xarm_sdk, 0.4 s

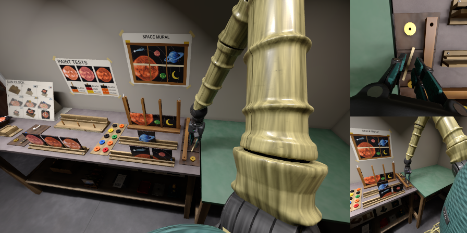R 486 -491 47, -1 0 -100, 89 45 0, 25. Base. Head -38 37. Camera 119 -54 661, 63 -49 -60, -62 -79 0
arm.set_servo_cartesian([486.0, -490.9, 47.0, -179.7, -0.4, 116.6])
arm.set_gripper_position(188)
base.move(0.0, 0.0, 0.0)
head.move(-38.0, 37.0)

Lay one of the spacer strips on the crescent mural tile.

arm.set_servo_cartesian([486.7, -493.9, 23.5, -179.7, 0.5, 117.1])
base.move(0.1, 0.0, 0.0)
